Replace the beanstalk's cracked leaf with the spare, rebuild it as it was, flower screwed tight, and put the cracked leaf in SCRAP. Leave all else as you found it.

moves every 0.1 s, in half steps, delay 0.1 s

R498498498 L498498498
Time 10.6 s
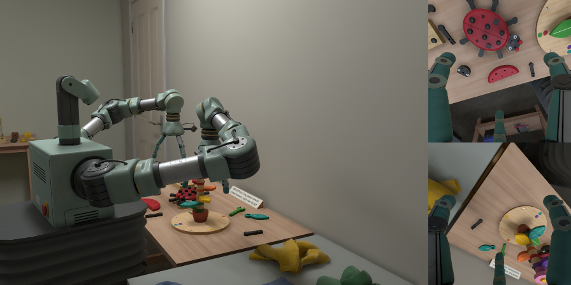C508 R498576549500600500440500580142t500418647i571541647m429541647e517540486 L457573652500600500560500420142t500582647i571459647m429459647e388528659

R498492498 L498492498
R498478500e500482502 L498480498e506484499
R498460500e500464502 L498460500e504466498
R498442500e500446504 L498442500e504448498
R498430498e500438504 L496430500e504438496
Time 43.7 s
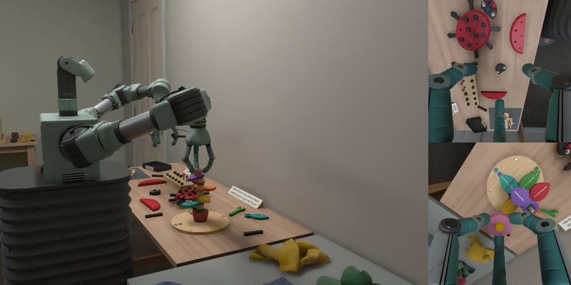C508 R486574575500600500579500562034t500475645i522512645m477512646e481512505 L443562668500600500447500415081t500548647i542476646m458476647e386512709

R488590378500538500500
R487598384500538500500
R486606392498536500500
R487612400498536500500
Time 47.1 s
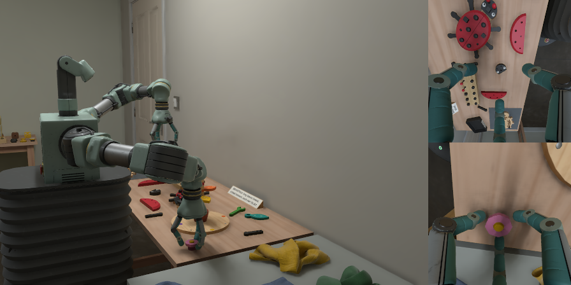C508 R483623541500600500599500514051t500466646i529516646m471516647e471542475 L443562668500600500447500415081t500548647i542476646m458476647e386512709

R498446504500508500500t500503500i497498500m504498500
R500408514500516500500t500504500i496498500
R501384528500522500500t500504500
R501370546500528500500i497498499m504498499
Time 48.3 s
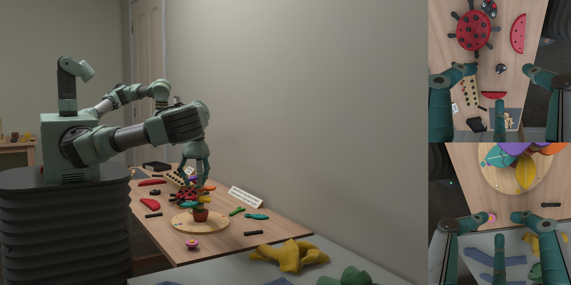C508 R486578567500600500597500476041t500471647i525514647m475514647e480520494 L443562668500600500447500415081t500548647i542476646m458476647e386512709

R506426625500530500500
R506456625500532500500
R505490617500532500500
R504534591500530500500
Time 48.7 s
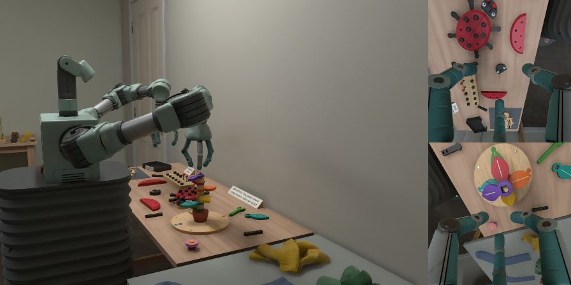C508 R487567586500600500592500461041t500471647i525514647m475514647e483512513 L443562668500600500447500415081t500548647i542476646m458476647e386512709

R503566561502528498500
R501572530502520498500
R499560510
R498536502
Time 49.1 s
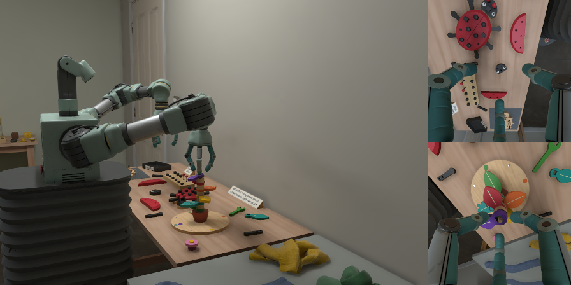C508 R488576596500600500586500448041t500471647i525514647m475514647e487516525 L443563668500600500447500415081t500548647i542476646m458476647e386512709

hold
hold
Rt500505500i496498500m504498500
Ri491495500m505497500
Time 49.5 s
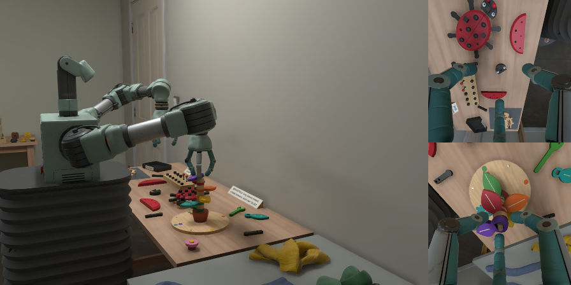C508 R488580596500600500585500447041t500471647i525514647m475514647e488519526 L442562668500600500447500415081t500548647i542476646m458476647e386512709

Rt500505500i496497500
Rt500505500i495497500m505497500
Rt500505500i497498500m505497500
Rt500503499i495497498m504498498
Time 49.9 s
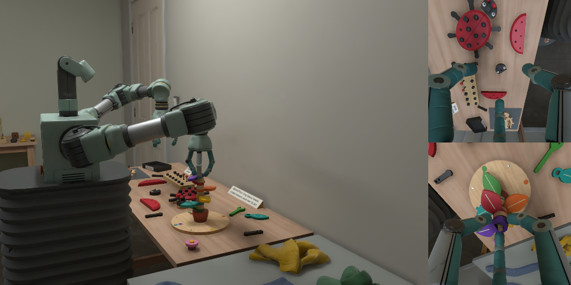C508 R488580596500600500585500447028t500478647i519511647m481511647e488519526 L443562668500600500448500415081t500548647i542476646m458476647e386512709

Rt500507497i489494495m510494495
Rt500511494i484491491m515491491
Rt500510495i486492492m513492493
Rt500507497i489494495m511494495
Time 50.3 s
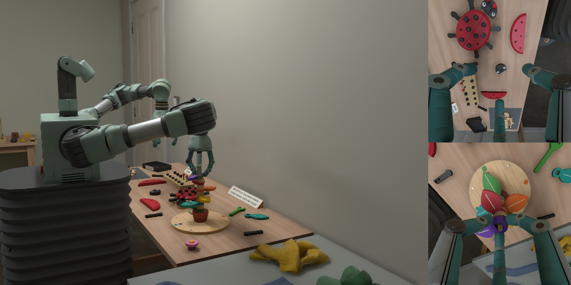C508 R488580596500600500585500447024t500480646i517510646m482510646e488519526 L443563668500600500447500415081t500548647i542476646m458476647e386512709

Rt500507497i489494495m511494495
Rt500508496i488494494m512493494
hold
Ri487493493
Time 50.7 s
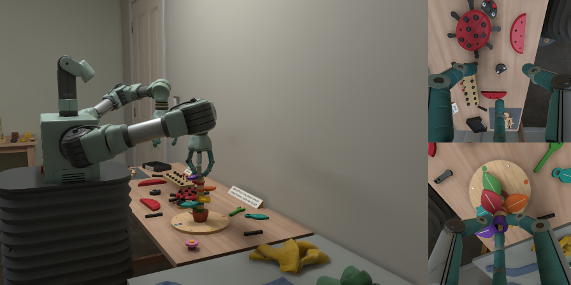C508 R488580596500600500585500447025t500480646i517510646m482510646e488519526 L443563668500600500447500415081t500548647i542476646m458476647e386512709

hold
Rt500509496i486493493m514492493
Ri485493493
R496498498t500510496
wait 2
R496476496
R497454494500502500500
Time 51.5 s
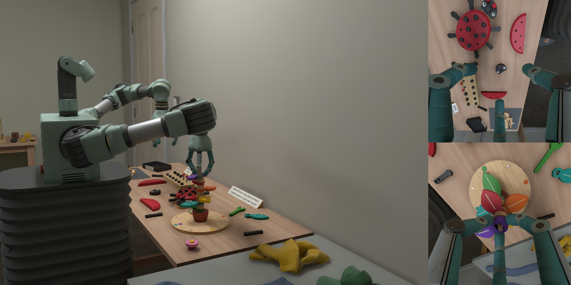C508 R488580596500600500585500447024t500480645i517510646m482510646e488519525 L443563668500600500447500415081t500548647i542476646m458476647e386512709

R494432485500512500500i484492491m515491492
R491430471500524500500t500509496i485492492m514492493
R483460440500534500500
R476504413500538500500i486493493
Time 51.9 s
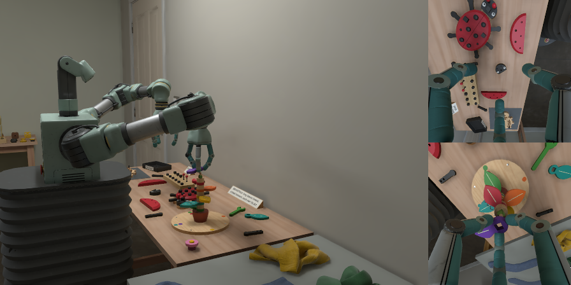C508 R487571594500600500581500442024t500480645i517509646m482510646e486514522 L442562668500600500447500415081t500548647i542476646m458476647e386512709

R470550392500540500500
R468582388500542500500
R470602390500542500500
R469614398500542500500
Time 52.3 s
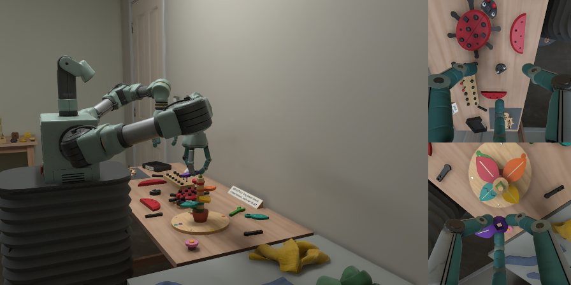C508 R483576580500600500569500428024t500480645i517510646m482510646e485518510 L442562668500600500447500415081t500548647i542476646m458476647e386512709

R472622406500542500500
R473626414500542502500
R477632423500542502500
R478636431500542500500
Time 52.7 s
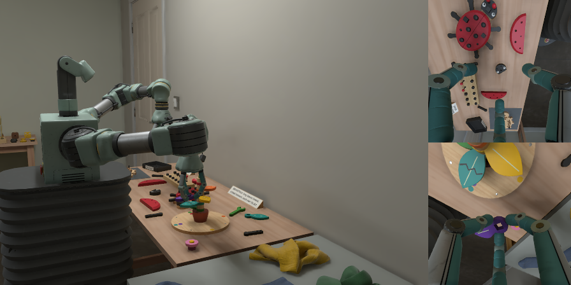C508 R480594565500600501551500414024t500480645i517510646m482510646e483531495 L443562668500600500447500415081t500548647i542476646m458476647e386512709

R482636446500542500500
R486628460500540500500
R491602477500530500500
R493574489t500507498i489495495m511494495
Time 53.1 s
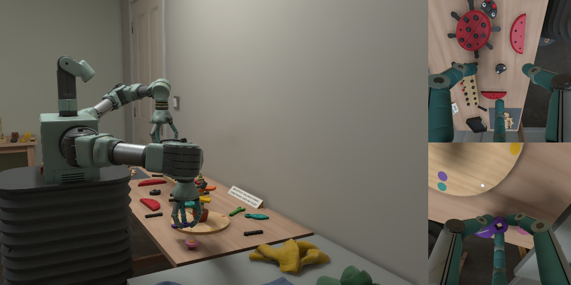C508 R477618555500600500528501404024t500480645i517510646m482510646e479547486 L443562668500600500447500415081t500548647i542476646m458476647e386512709

R496540496t500502499i496498498m504498498
R498518500t500499500i501500500m499500500
Rt500498500i502501500m498501500
Rt500497500i503502500m497502500
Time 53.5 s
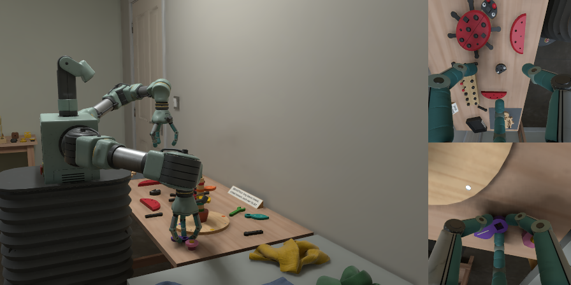C508 R477625555500600500523500403027t500478646i518510646m480511646e479550486 L443562668500600500448500415081t500548647i542476646m458476647e386512709

Rt500496500i503502500m497502500
Rt500495500i506504500m496503500
hold
hold
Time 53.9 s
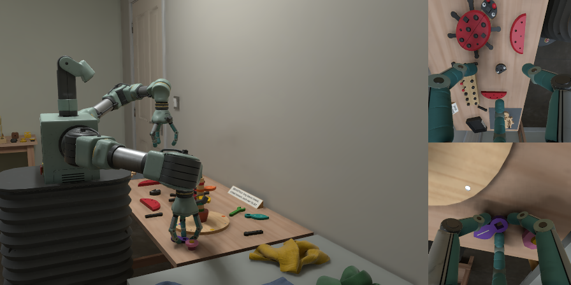C508 R477625555500600500523500403034t500474646i521512646m478512646e479550486 L443562668500600500447500415081t500548647i542476646m458476647e386512709

Rt500499500
hold
hold
R498474500
R498448502500504500500
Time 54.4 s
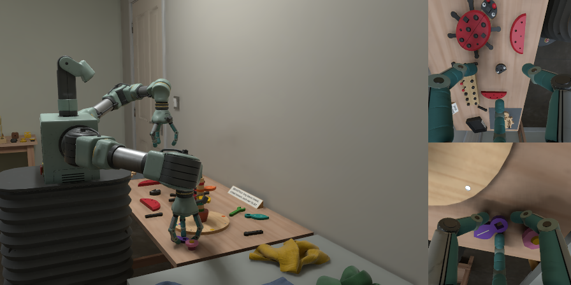C508 R477625555500600500523500403040t500472646i525514646m476514646e479550486 L443562668500600500447500415081t500548647i542476646m458476647e386512709

R501412508500514500500
R504386519500526500500
R506368535498534500500
R511360549498538500500
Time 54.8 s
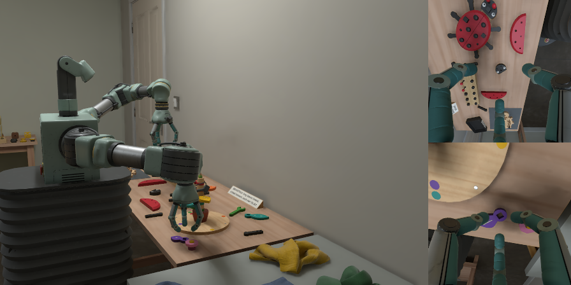C508 R477613556500600501515501401040t500472646i525514646m475514646e479545486 L443562668500600500447500415081t500548647i542476646m458476647e386512709

R513360562498540500500
R516364570500540500500
R517368578500540500500
R521374585500540500500e522422589
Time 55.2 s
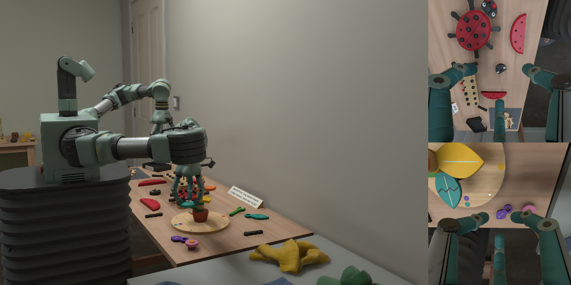C508 R480592565500600500494500400040t500472646i525514646m475514646e483535494 L443563668500600500447500415081t500548647i542476646m458476647e386512709

R522380593500540500500e519422599
R525388599500540500500e516428606
R526408608500540500500
R528436610500540500500
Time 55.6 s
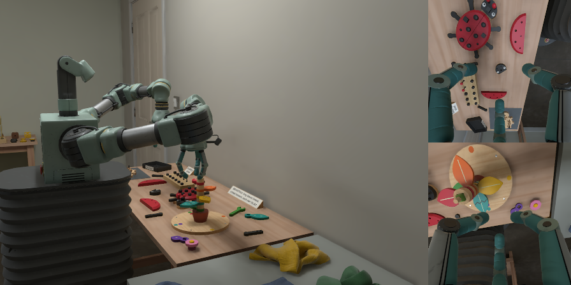C508 R484572582500600500470500405040t500472646i525514646m475514646e486521512 L443562668500600500447500415081t500548647i542476646m458476647e386512709

R523490595500540500500
R518540572500538498500
R509582541500530498500
R504598519502520498500
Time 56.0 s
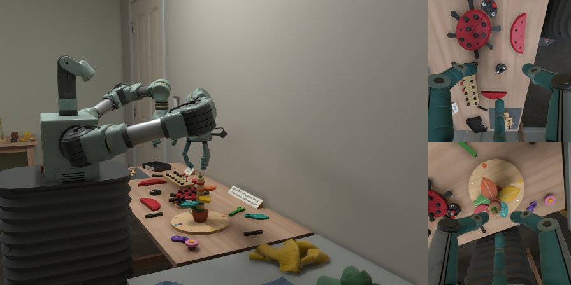C508 R487572594500600499453499412040t500472646i525514646m475514646e488520524 L443563668500600500447500415081t500548647i542476646m458476647e386512709

R500586504
R498564500502504500500
R498538498
hold
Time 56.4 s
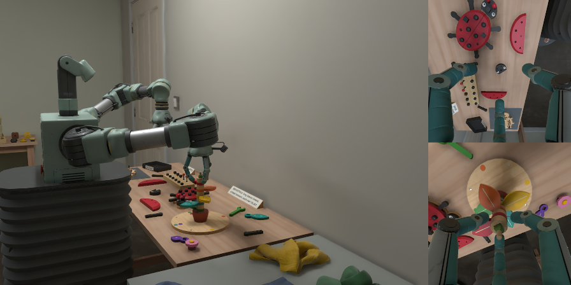C508 R488585596500600500448500415040t500472646i525514646m475514646e490529526 L443562668500600500447500415081t500548647i542476646m458476647e386512710

hold
Rt500503500i497498500m503498500
Rt500510500i491495500m509495500
Rt500504499i493496498m507496498
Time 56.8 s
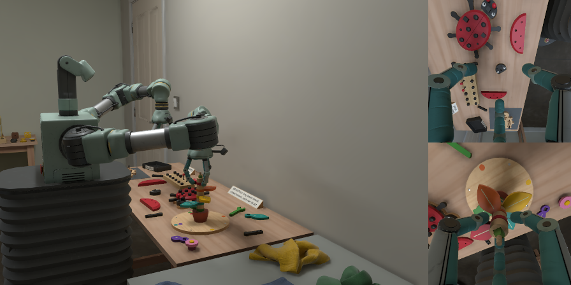C508 R488587596500600500448500415038t500473646i524514646m477513646e490531526 L443562668500600500447500415081t500548647i542476646m458476647e386512710

Rt500501500i499499500m502499500
Rt500501500i499499500m501499500
Rt500510497i488494495m512494495
Rt500518492i478488488m522488488
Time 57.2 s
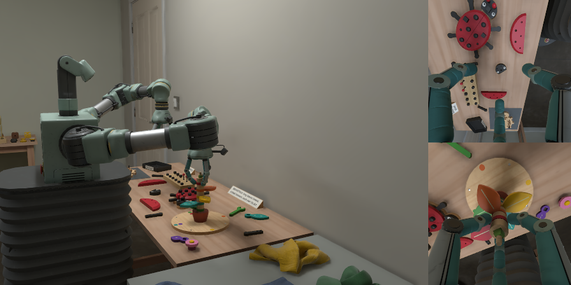C508 R488587596500600500448500415028t500477646i520511646m481511646e490531526 L443563668500600500448500415081t500548647i542476646m458476647e386512710

Rt500521489i474485483m526485483
Rt500520490i476486485m524486484
Rt500518491i477487486m523486485
Rm522487486
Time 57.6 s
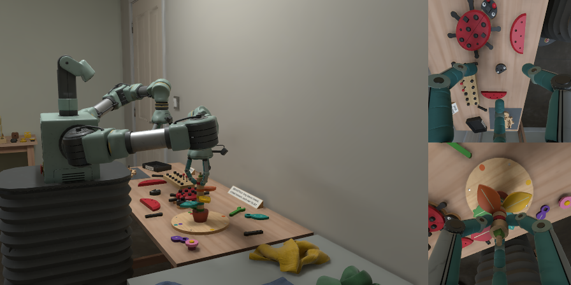C508 R488587596500600500448500415023t500480645i517510645m484510645e490531526 L443563668500600500447500415081t500548647i542476646m458476647e386512710

Ri478487486
Ri478487487
hold
Rm521487487
R498494500
R498478500
R498456500
R498436498
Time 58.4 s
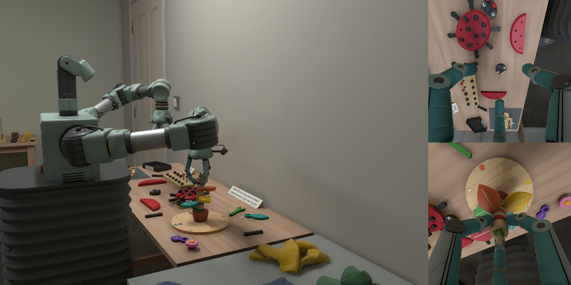C508 R488586596500600500448500415023t500480645i517510645m484510645e490530526 L443563668500600500447500415081t500548647i542476646m458476647e386512709

R498424498
R504416496500502500500
R517418496
R543442491500504500500
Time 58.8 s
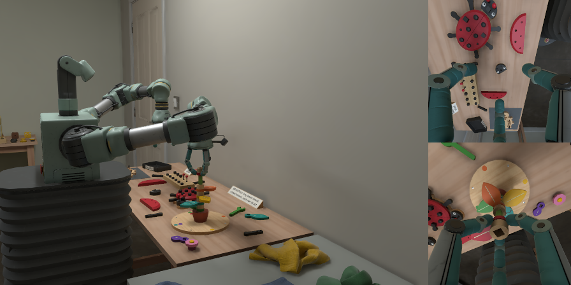C508 R488576596500600500448500415023t500480645i517510645m483510645e489524526 L443562668500600500447500415081t500548647i542476646m458476647e386512709

R572478486500506500500
R595522481500506500500
R605554480500506500500
R605580478500506500500
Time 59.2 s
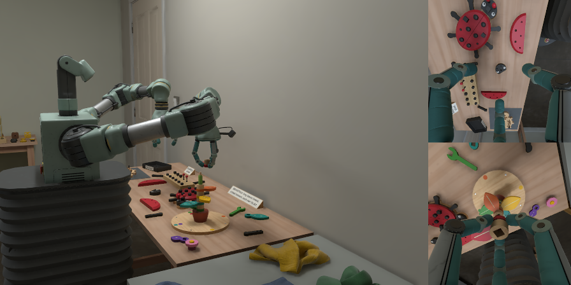C508 R497570595500600500445500416023t500480645i517510645m483510645e488520525 L442562668500600500447500415081t500548647i542476646m458476647e386512709

R601592479500506498500
R593604480
R586610484500504498500
R578616485500504498500
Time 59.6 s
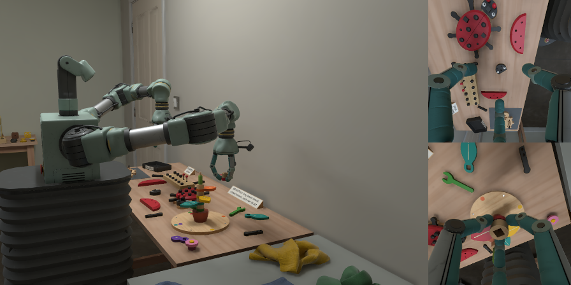C508 R513584592499600500443500418023t500480645i517510645m483510645e490527525 L443563668500600500447500415081t500548647i542476646m458476647e386512710

R572620486500506498500
R562626487500506498500
R554628488500506498500
R537624490500506498500i479487487m520486487
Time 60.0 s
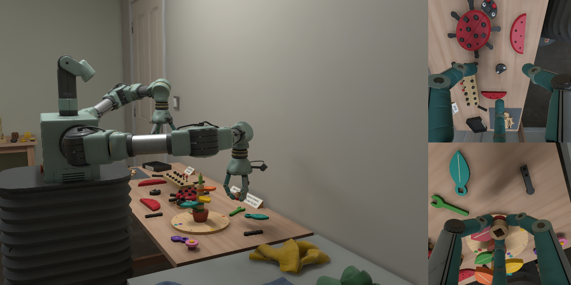C508 R525602590499600500441500420023t500480645i517510645m483510645e491539528 L443562668500600500447500415081t500548647i542476646m458476647e386512710

R525614495
R513590495500504498500
R504562498t500514494i484490491m516490491
R498534498t500505498i494497497m506496497
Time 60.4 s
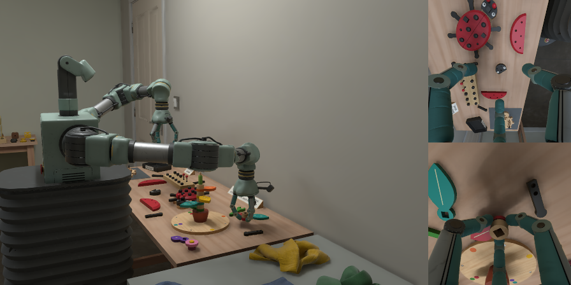C508 R531622589500600500438500421023t500480645i517510645m483509645e491551531 L443563668500600500447500415081t500548647i542476646m458476647e386512710

Rt500499500i501500500m500501500
Rt500498500i502501500m498501500
Rt500497500i503501500m498501500
R498498500t500496500i503502500m497502500
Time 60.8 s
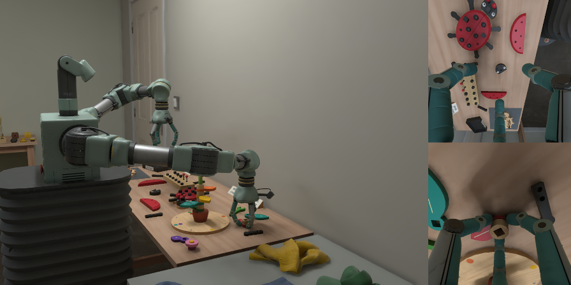C508 R531626589500600500438500422028t500478646i519511646m481511646e491553531 L442562668500600500447500415081t500548647i542476646m458476647e386512710

Rm497502500
Rt500497500
Rt500497500m498501500
hold
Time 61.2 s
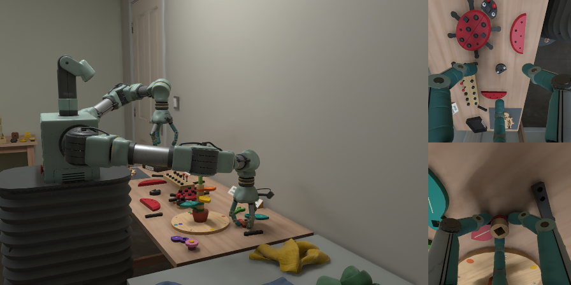C508 R531626589500600500438500422034t500474646i522512646m479512645e491553531 L443562668500600500448500415081t500548647i542476646m458476647e386512710

Rt500499500
Rt500501500
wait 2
R498476498
R498452498500498500500t500501500
R494416499500490500500t500500501i501501500m499501500
R488390501500480500500t500499501i502501501m498501501
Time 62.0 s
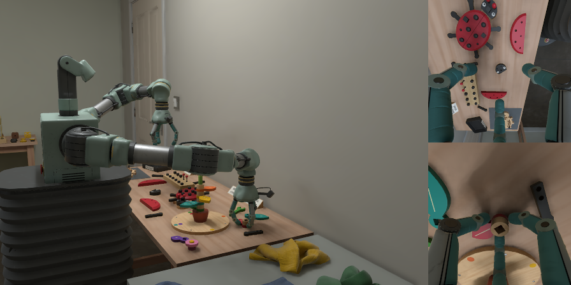C508 R531623589500600500438500421035t500474645i522512646m478512645e491551531 L443563668500600500447500415081t500548647i542476646m458476647e386512710

R475370503500474500500t500498501
R465362504500470500500t500498500i502501501m498501501
R451360507500468500500t500498500e495426487
R439364509500468502500e491428487
